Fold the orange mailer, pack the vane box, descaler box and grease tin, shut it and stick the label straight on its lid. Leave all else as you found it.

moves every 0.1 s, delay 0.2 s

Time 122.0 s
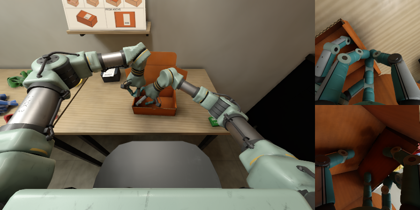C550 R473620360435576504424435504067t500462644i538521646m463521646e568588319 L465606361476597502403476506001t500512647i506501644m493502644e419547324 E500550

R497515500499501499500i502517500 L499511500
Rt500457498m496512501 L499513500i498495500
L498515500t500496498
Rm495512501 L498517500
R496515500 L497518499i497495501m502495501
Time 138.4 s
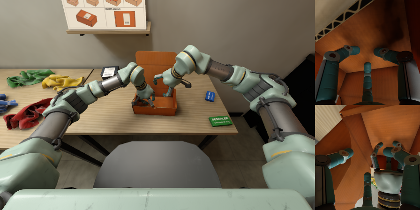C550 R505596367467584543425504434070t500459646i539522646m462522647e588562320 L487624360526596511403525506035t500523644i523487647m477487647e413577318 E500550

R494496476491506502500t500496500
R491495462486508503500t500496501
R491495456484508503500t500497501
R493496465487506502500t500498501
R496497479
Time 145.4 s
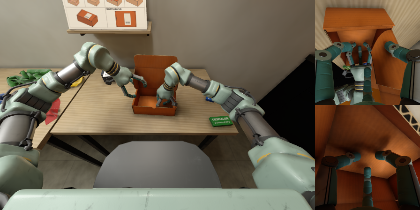C550 R503624360476596512403476501035t500476645i523513646m477513647e579579320 L475595360546585526447502585075t500547647i538478647m462478647e393567309 E500550

Rt500469506 L533501523504484502500t500495499
L525501525505487500500t500498499
L516501522505491499500
Rt500470507 Lt500502500
L505499500499496499500t500503501
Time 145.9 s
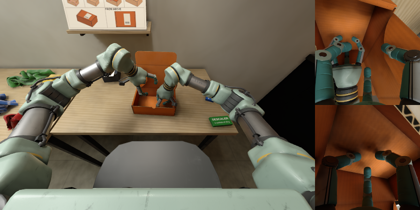C550 R503624360476596512403475501035t500477644i523513646m477513647e578579320 L486595368537584540432496573070t500540646i538477647m462478647e404567316 E500550

L504497481493495499500t500504501
L504495466487493499500t500505501
L504494457484491499500t500504500
L503494461485492499500t500503500
L503496473
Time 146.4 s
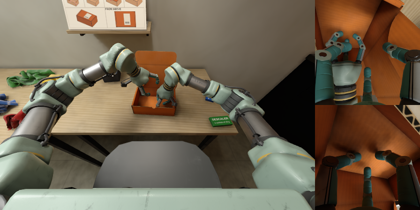C550 R503624360476596512403475501035t500477645i523513646m477513647e578579320 L488594362535587535426503567073t500545647i538477647m462478647e405566317 E500550

hold
L501499495t500499500
hold
hold
hold
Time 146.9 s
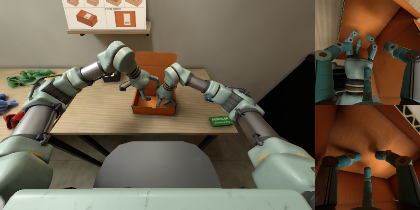C550 R503624360476596512403475501035t500477645i523513646m477513647e578579320 L488594355534589529423509563074t500545647i538477647m462478647e406565317 E500550

hold
hold
R496508498t500465505i503502500m496502500 L492500481
R490496500t500455502i510507500m489506500 L484499463
R488477500t500444498i517511500m482510500 L474492450498498501500
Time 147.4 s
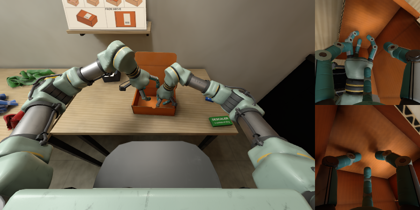C550 R503624360476596512403475501036t500476645i524513646m477513647e578578320 L488593354534589529423509563074t500545647i538477647m462478647e405565317 E500550

R492458500t500439492i522513500m478513500 L468483449495495502500
R496442499t500447487i524514500m476514500 L464470456492491503500
R498431495t500490498i521512500m479512500 L462460463489488504500
R502443476t500515506 L459453468487486505500
R507460456t500523508 L458451471485485505500
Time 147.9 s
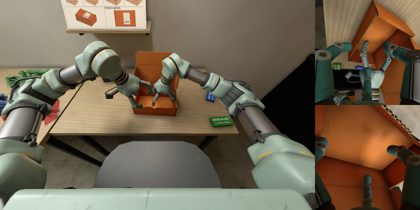C550 R499609359475596511403475501126t500408638i552530647m448530647e575569322 L476587336530592526418511557074t500545647i538477647m462478647e394560310 E500550

R513475440t500516505 L457450473485484505500
R520482437499501500500 L458449473485484505500
R536485450498503498500t500503501 L458448473485484505500
R552487466497505497500 L458448472485484505500
R565487481497506496500 L458449473485485505500
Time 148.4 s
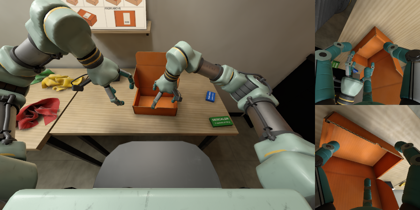C550 R505597340475596511403475502120t500431647i559534647m441534647e584564321 L459569325521597514408514536074t500545647i538477647m462478647e386544305 E500550

R572488487496507496500 L460452474486485505500
R574488490497507495500 L471464480490489503500
R574488491496507495500
R571491496497507495500
R567494505496508495500
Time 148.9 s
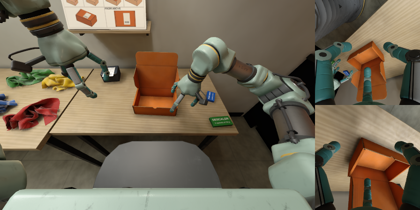C550 R531593335481598509403480511120t500432647i559534647m441534647e605559311 L445553317515599501403514517074t500545647i538477647m462478647e380531297 E500550

R561501521496508495500
R555507536496508495500
R551510546497508495500
R550511551497508494500
R549507553498508494500
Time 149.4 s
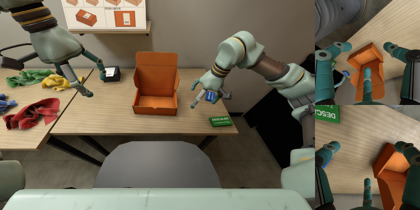C550 R554594343488599505403487522120t500432647i559534647m441534647e616555301 L445552316514599500402514517074t500545647i538477647m462478647e380530296 E500550

R549505554498508494500
R548512554498508495500
R549520554498508495500
R549524553497508495500
R547524551497507494500
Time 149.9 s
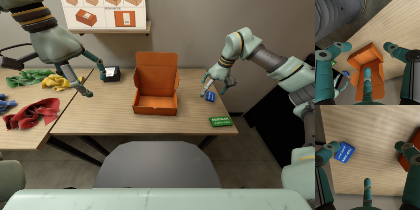C550 R573598364495600502406494533120t500432647i559534647m441534647e613552304 L445552316514599500402514517074t500545647i538477647m462478647e380530296 E500550

R536528539
R523534525500503496500
R511529511501502498500
R504518504
hold
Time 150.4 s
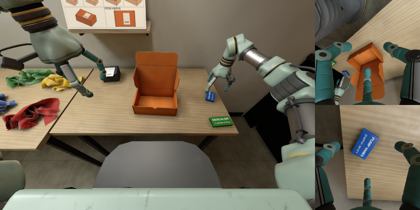C550 R586610378500600499408500539120t500432647i559534647m441534647e605555310 L445552316514599500402514517074t500545647i538477647m462478647e380530296 E500550

hold
L499499499
hold
hold
hold
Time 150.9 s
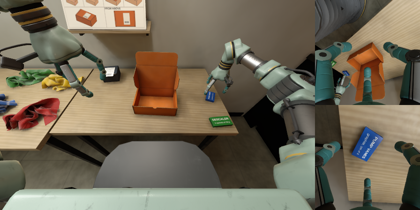C550 R587612379500600500408500540120t500432647i559534647m441534647e605556310 L444552316514599500402514517074t500545647i538477647m462478647e380530296 E500550

R499498498
R499498497 L499499498
hold
hold
R500498498
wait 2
R499511497t500504500i496498500m503498500
R497523496
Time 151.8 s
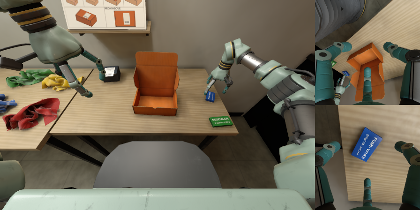C550 R586612378500600500408500540120t500432647i559534647m441534647e605556310 L444552316514599500402514517074t500545647i538477647m462478647e379530296 E500550

R497530495t500504500i496498500m503498500
R497529496t500503500i496498500m503498500
R498525497i496497500m503498500
R499520498t500502500i496497500m504498500
R499513498t500503500i496497500m504498500
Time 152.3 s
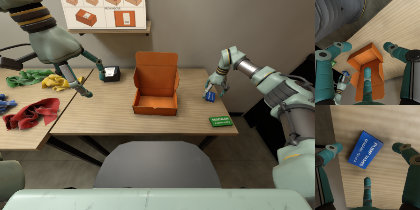C550 R585621377500600500408500540109t500437647i553531647m445531647e605562309 L444552316514599500402514517074t500545647i538477647m462478647e379530296 E500550

R500507499t500503500i496498500m504498500
Rt500503500i496498500m504498500
Rt500503500i496498500m504498500
Rt500503500i496498500m504498500
Rt500504500i496498500m504498500
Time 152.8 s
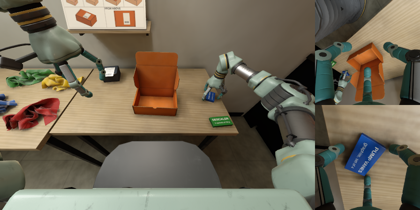C550 R585625377500600500408500540098t500441647i548528647m451528647e605564309 L444552316514599500402514517074t500545647i538477647m462478647e379530296 E500550

Rt500504500i496497500m504498500
Rt500504500i496497500m504498500
Rt500503500i496497500m504498500
Rt500503500i496498500m504498500
Rt500504500i496498500m504498500
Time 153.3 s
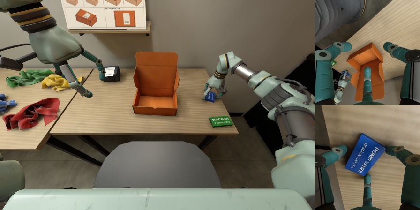C550 R585625377500600500408500540086t500447647i542524647m456525647e605564309 L444552316514599500402514517074t500545647i538477647m462478647e379530296 E500550

Rt500505500i496498500m504497500
Rt500505500i496498500m504497500
Rt500505500i496498500m504497500
Rt500505500i496497500m505498500
Rt500505500i496497500m505498500
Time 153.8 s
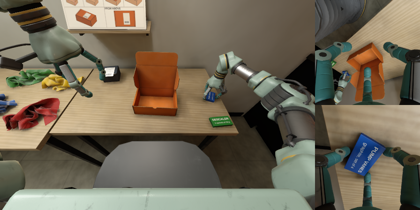C550 R585625377500600500408500540073t500453647i537521647m462522647e605564309 L444552316514599500402514517074t500545647i538477647m462478647e379530296 E500550

Rt500499500i495497500m505497500
Rt500499500i500500499m505497500
Ri501500500m505496500
Rm505496500
Rm505496499
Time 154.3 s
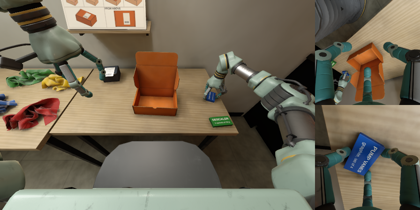C550 R585625377500600500408500540067t500453647i534520646m468519647e605564309 L444552316514599500402514517074t500545647i538477647m462478647e379530296 E500550

Rt500503500i497498500m503498499
Rt500508499i491495498m507495497
Rt500513498i486492496m511492496
Rt500513497i487492496m512491495
Rt500515497i491492497m510490496
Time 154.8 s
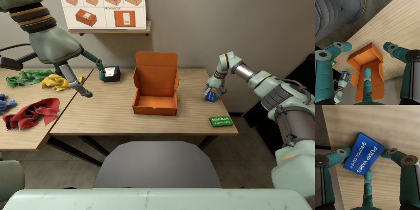C550 R585625377500600500408500540058t500454647i529519646m474517646e605564309 L444552316514599500402514517074t500545647i538477647m462478647e379530296 E500550

Ri497492499m506490498
Rt500514498i500491500m502490499
Ri500491499m501489499
R500497499
R500492499i500490499m500488498
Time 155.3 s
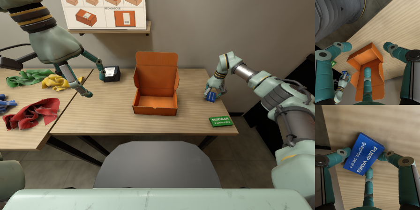C550 R585625377500600500408500540052t500454647i524517645m479516645e605564309 L444552316514599500402514517074t500545647i538477647m462478647e379530296 E500550

R500484499
R499464499
R497448496i502491498m499489498
R484446482500498500500
R470453465500495500500
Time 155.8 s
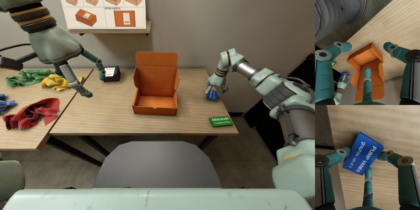C550 R585617377500600500408500540052t500453647i524516645m479515645e606559309 L444552316514599500402514517074t500545647i538477647m462478647e379530296 E500550

R457453451499492500500e516484488
R452449444499491500500
R450456442499491500500
R450472442499491500500
R449488442499491500500
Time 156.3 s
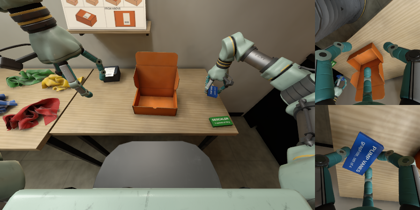C550 R571598362500600500405500532052t500453647i525516645m479515645e612551305 L444553316514599500402514517074t500545647i538477647m462478647e379531296 E500550

R449496442499491500500
R449499441499490500500
R448499442499490501500
R443498448500490501500
R438497455500491501500
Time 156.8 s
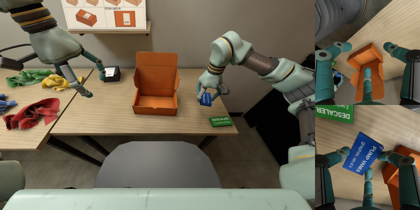C550 R552596340501600500402501520052t500453647i525516645m479515645e611552306 L444553316514599500402514517074t500545647i538477647m462478647e379531296 E500550

R433497462500491500500
R431497469499491500500
R433499488499493500500
R437501510
R442505531
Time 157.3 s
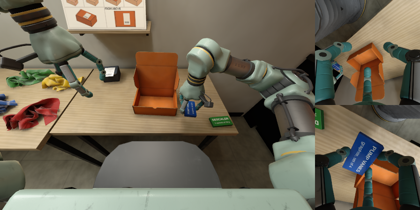C550 R527595326501600500400501508052t500453647i525516645m479515645e594554318 L444553316514599500402514517074t500545647i538477647m462478647e380531296 E500550

R446508545500499501500
R454510552
R462511556
R474512559
R484512558
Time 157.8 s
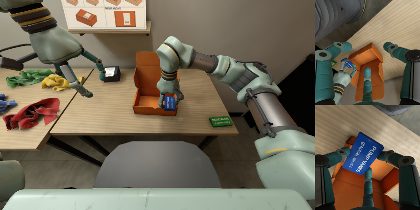C550 R507598341501600499400501506052t500453647i525516645m479515645e573554325 L444553316514599500402514517074t500545647i538477647m462478647e380531296 E500550

R493509543
R498505525
hold
hold
hold
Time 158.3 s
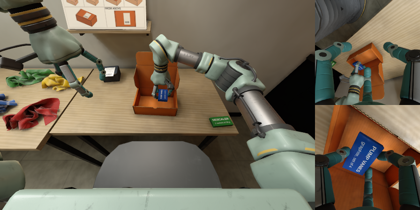C550 R502602357500600499400500506052t500453647i525516645m479515645e564553326 L444553316514599500402514517074t500545647i538477647m462478647e380531296 E500550

R501499500
hold
hold
R502500500
R503503501
R503513501
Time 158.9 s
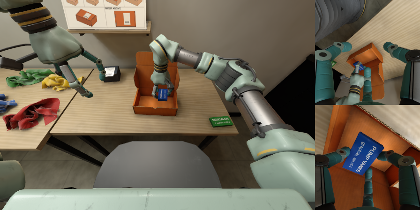C550 R502602357500600500400500506052t500453647i525516645m479515645e564553326 L444553316514599500402514517074t500545647i538477647m462478647e380531296 E500550

R503524500
R502535500
R501541499
R501542499
R501539498
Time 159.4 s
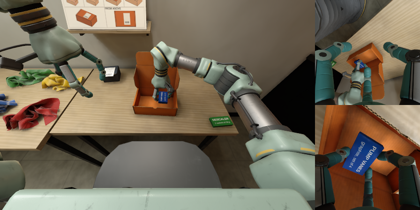C550 R503611358500600499400500506052t500453647i525516645m479515645e565560326 L444553316514599500402514517074t500545647i538477647m462478647e380531296 E500550

R501532499
R501524498
R501514499
hold
hold
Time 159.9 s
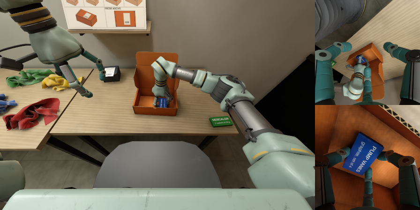C550 R503624358500600499400500506052t500453647i525516645m479515645e565568324 L444553316514599500402514517074t500545647i538477647m462478647e380531296 E500550

R501500499
hold
hold
hold
Rt500512498i501494500m501496499
R501498499t500504500i501498500m500497500
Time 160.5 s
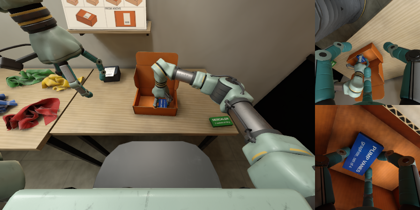C550 R503624358500600500400500506052t500453647i525516645m479515645e565568325 L444553316514599500402514517074t500545647i538477647m462478647e380531296 E500550

Rt500499500i501500500m499500500
R500494499t500498500i502501500m497500500
R499475499t500497500i503501500m496501500
R497454499t500497500i504502500m495502500e495474505
R495435500t500488500i518509501m479510501 L501498498
